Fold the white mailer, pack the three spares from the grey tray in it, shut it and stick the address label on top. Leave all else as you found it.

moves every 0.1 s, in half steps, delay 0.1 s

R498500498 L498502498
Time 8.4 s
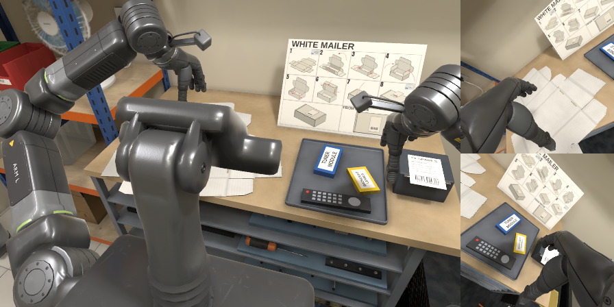C538 R575604374500600500531500595096t515488623i521606624m504606625r487607622l472604602e614593297 L472585415500600500469500405096t515512623i521394624m504394625r487393622l472396602e394573380

B500503500
B501512499
B502524498
R491500502 B503537498
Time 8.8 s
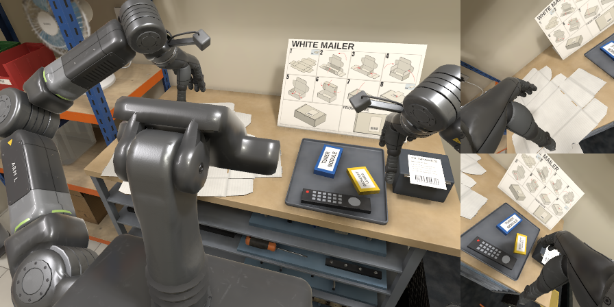C538 R574604374499600500531500595096t515488623i521606624m504606625r487607622l472604602e612593298 L471585416499600500469500405096t515512623i521394624m504394625r487393622l472396602e393573380

B504548497
B505557496
B506563496
L500500498 B506567496
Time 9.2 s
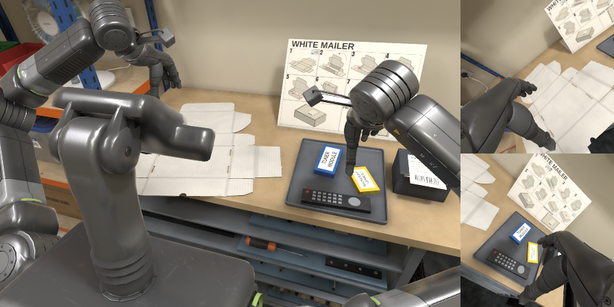C538 R555604382500600500532500595096t515488623i521606624m504606625r487607622l472604602e595593304 L452585424500600500468500405096t515512623i521394624m504394625r487393622l472396602e377573388

B506569496
B506566496
B505563496
B505556496
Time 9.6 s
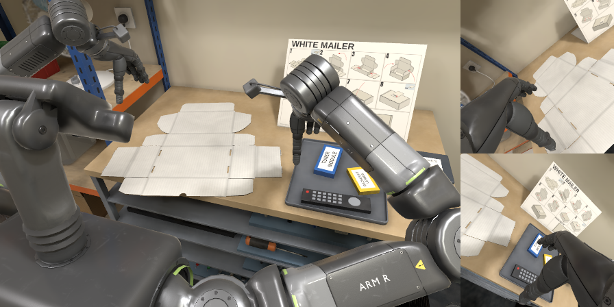C538 R530604392500600500533500594096t515488623i521606624m504606625r487607622l472604602e570593313 L428585436500600500467500406096t515512623i521394624m504394625r487393622l472396602e353573400

B504548497
B503539498
B502527498
B501514499
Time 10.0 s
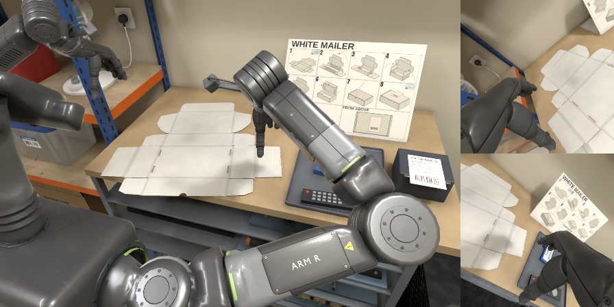C538 R513604399500600500534500594096t515488623i521606624m504606625r487607622l472604602e552593320 L411585443500600500466500406096t515512623i521394624m504394625r487393622l472396602e335573409

hold
hold
hold
hold
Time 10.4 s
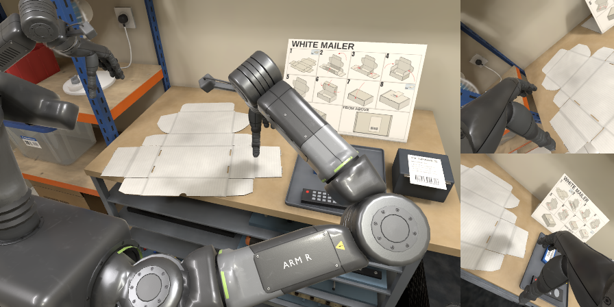C538 R513605399500600500534500594096t515488623i521606624m504606625r487607622l472604602e548593321 L411585444500600500466500406096t515512623i521394624m504394625r487393622l472396602e332572411

hold
hold
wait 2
R498498498 L498498498
R497484495e498502512 L497484495e515514515
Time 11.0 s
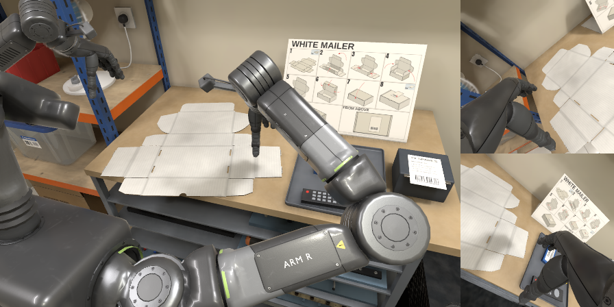C538 R512604399500600500534500594096t515488623i521606624m504606625r487607622l472604602e548593321 L410585444500600500466500406096t515512623i521394624m504394625r487393622l472396602e332573411

R497466495e494496517 L497466493502500500500e531522527
R499456496502500500500e490488516 L499456494e541522529
R500462498e490480510 L498462498e542516523
R500476500500500500500e492488510 L500478502e541522519
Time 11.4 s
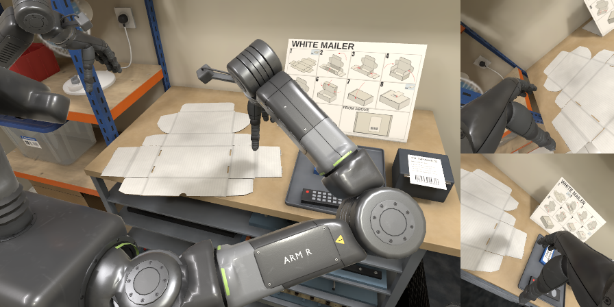C538 R512598399500600500534500594096t515488623i521606624m504606625r487607622l472604602e547592324 L410579443500600501466501406096t515512623i521394624m504394625r487393622l472396602e337575415

R500496502498500500500e495500513 L501498504498500500500e537530516
Le522522511
R500504502
hold
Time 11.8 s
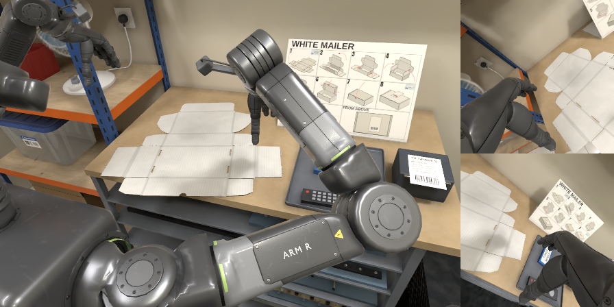C538 R512596399500600499534501594096t515488623i521606624m504606625r487607622l472604602e546592325 L411577444500600500466500406096t515512623i521394624m504394625r487393622l472396602e343581418

hold
hold
R498500500
R491504504501500504500
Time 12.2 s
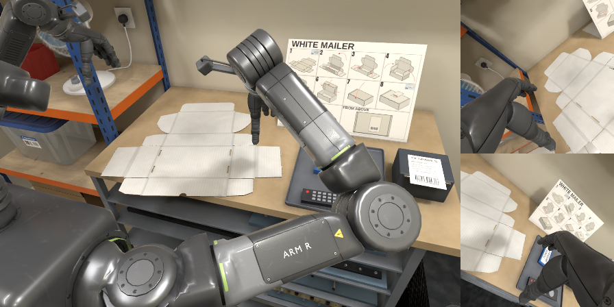C538 R512596399500600500534500594096t515488623i521606624m504606625r487607622l472604602e546591325 L410576444500600500466500406096t515512623i521394624m504394625r487393622l472396602e343580418

R482508508501502513500
R470514516501502523500
R459518522501504533500
R447520530501504543500e498516512
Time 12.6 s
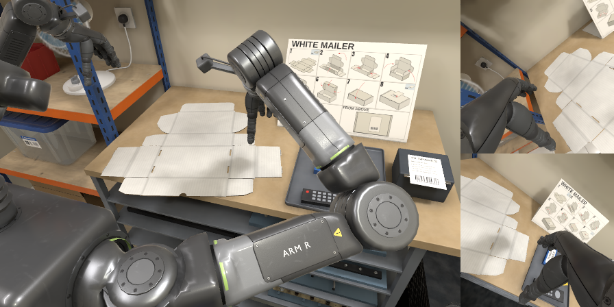C538 R509597401492600500534502594096t515488623i521606624m504606625r487607622l472604602e546592326 L410576444500600500466500406096t515512623i521394624m504394625r487393622l472396602e343580418

R436520533499508551500e498516512
R427518536497512561500e494520517
R418514538493516572500e494530519
R414508541489520581500e492532521
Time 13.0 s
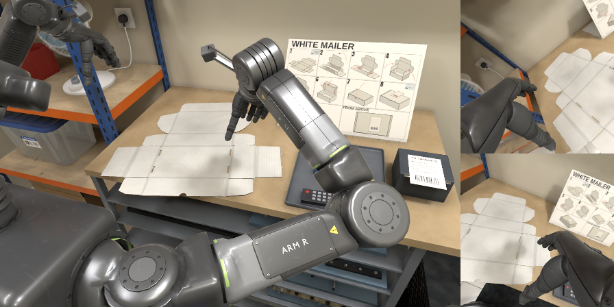C538 R496600408459591501536515592096t515488623i521606624m504606625r487607622l472604602e545596329 L410576444500600500466500406096t515512623i521394624m504394625r487393622l472396602e343580418

R415500543483524588500e492536519
R416490548477528599500e490540520
R425484554467532607500e487548522
R440476561457536616500e483550521
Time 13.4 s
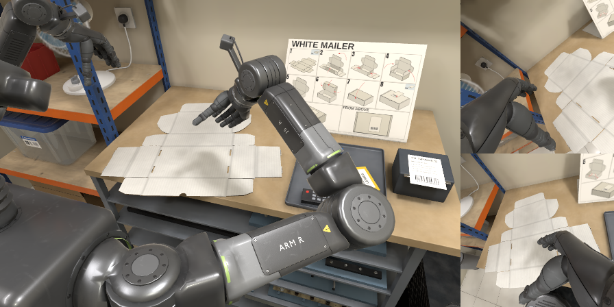C538 R477599417415552503532546583096t515488623i521606624m504606625r487607622l472604602e543603334 L410576444500600500466500406096t515512623i521394624m504394625r487393622l472396602e343580418

R461474567448540622500e482554519
R484476576439542626500e480558516
R511484584432542629500e478560516
R534482591428540636500e477554513
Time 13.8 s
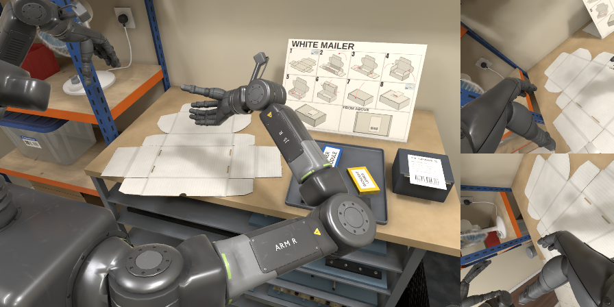C538 R468591431405479523495583555096t515488623i521606624m504606625r487607622l472604602e540613338 L410576444500600500466500406096t515512623i521394624m504394625r487393622l472396602e343580418

R553468587433538635500e479540514
R565450579441534633500e482522517
R574446567449530624500
R583458563451526625500
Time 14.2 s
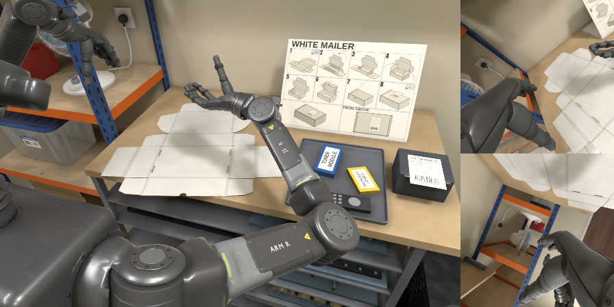C538 R479583450461434564430567527096t515488623i521606624m504606625r487607622l472604602e536622341 L410576444500600500466500406096t515512623i521394624m504394625r487393622l472396602e343580418

R590478558453524625500
R587504551455522623500
R582528546456520621500
R574548538459520618500
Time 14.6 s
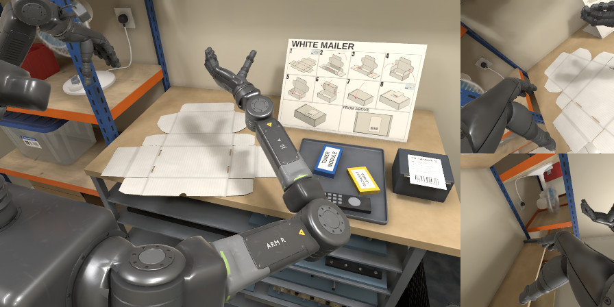C538 R499579464526455586404501529096t515488623i521606624m504606625r487607622l472604602e533623344 L410576444500600500466500406096t515512623i521394624m504394625r487393622l472396602e343580418

R561562529459520614500e488502518
R551576519461522608500e490498516
R539580510464522601500e491496514
R528584504468524595500e488500516
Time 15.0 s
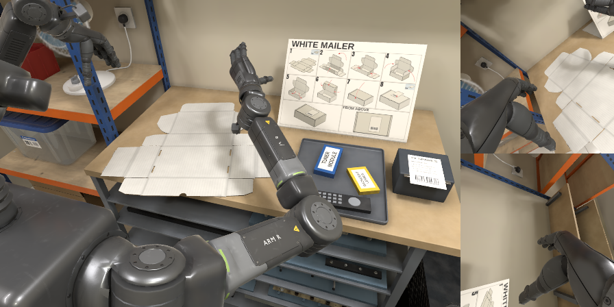C538 R513593470551514585433444549096t515488623i521606624m504606625r487607622l472604602e531624347 L410576444500600500466500406096t515512623i521394624m504394625r487393622l472396602e343580418

R517580497470524586500e488500516
R506578493470524575500e489500514
R501570488474524566500e491498512
R495564485475522558500e492498510
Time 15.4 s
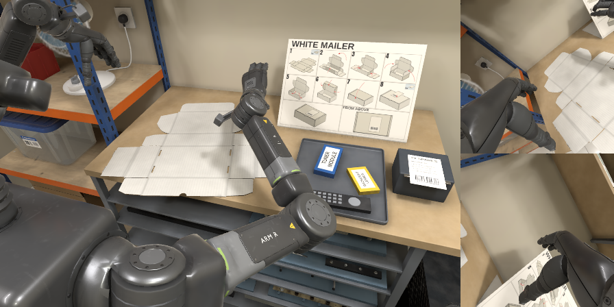C538 R517611470541560568483431571096t515488623i521606624m504606625r487607622l472604602e529624350 L410576444500600500466500406096t515512623i521394624m504394625r487393622l472396602e343580418

R494556482477520550500e494498511
R491546484481518541500e494498509
R491538484485516532500e494498509
R490528488487512524500e494498507
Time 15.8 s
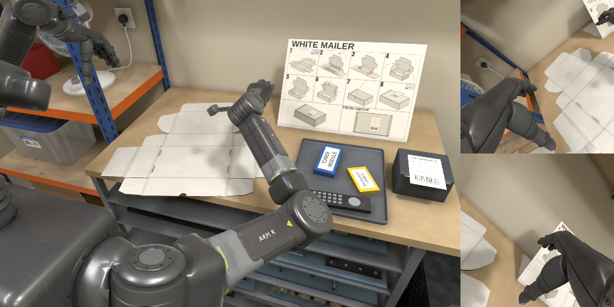C538 R515624467524582553517443581096t515488623i521606624m504606625r487607622l472604602e527624351 L410576444500600500466500406096t515512623i521394624m504394625r487393622l472396602e343580418

R494520491490508516500e497498505
R497512493
hold
hold
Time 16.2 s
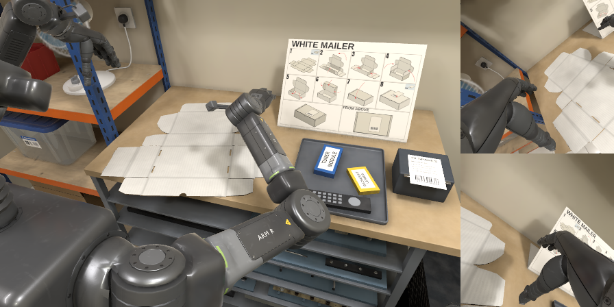C538 R514628465516587546529452583096t515488623i521606624m504606625r487607622l472604602e527624352 L410576444500600500466500406096t515512623i521394624m504394625r487393622l472396602e343580418

hold
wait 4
R498504498r500497500l500498501 L500528510504500499500r500503500l500502501e480506496
R498510498t500508502i500496501m500498500r500494500l500496502 L499556522509500498500t500493502i500504501m500502500r500506500l500504502e461514492
R498514498t500502501i500498501r500498500l500499500 L498574530511500496500t500498501i500502501r500502500l500501500e448516487
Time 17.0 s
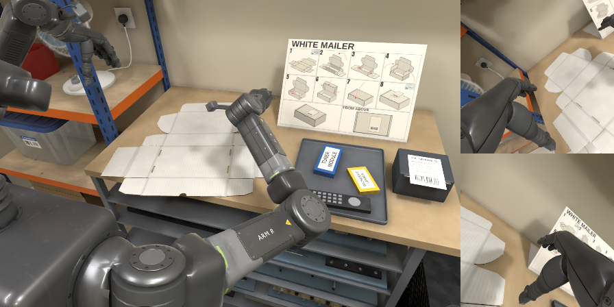C538 R514628465516587546529451583096t515488623i521606624m504606625r487606622l472604603e527624352 L411577444500600501466501406096t515512623i521394624m504394625r488394622l472396603e342581418

R500512498t500504501i500495501m500495500r500495500l500499501 L500572531511500496500t500496501i500505501m500505500r500505500l500501501e453520488
R500508498t500504500i500494500m500495500r500495500 L500570531511500496500t500495500i500506500m500505500r500505500e465526491
R500510498t500505500m500495500l500497502 L502572529511500496500m500505500l500503502
R500512500t500504500i500496500m500495500r500495500l501494503 L500572529511500494500i500504500m500505500r500505500l500506503
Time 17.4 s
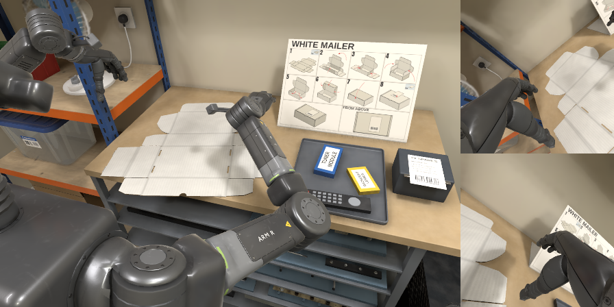C538 R514631464516587546529451583091t515494625i521599626m504602625r488599622l472602604e527626352 L411592451502600508466508406092t515507624i521401626m504399625r488401622l472398604e333585416

R500516498t500504500i500495500m500495500r500495500l500496502 L500574531511500496500t500496500i500505500m500505500r500505500l500504502
R500514498t500505500i500495500m500495500r500495500l500496502 L499572533511500496500t500494499i500505500m500505500r500505500l500504502
R500512498t500505500i500495500m500495500r500495500l500496502 L502570531511500496500t500493499i500505500m500505500r500505500l501503501
R500510498t500504500i500495500m500495500r500495500l500496502 L500570529511500496500t500497500i500505500m500505500r500505500l501504502
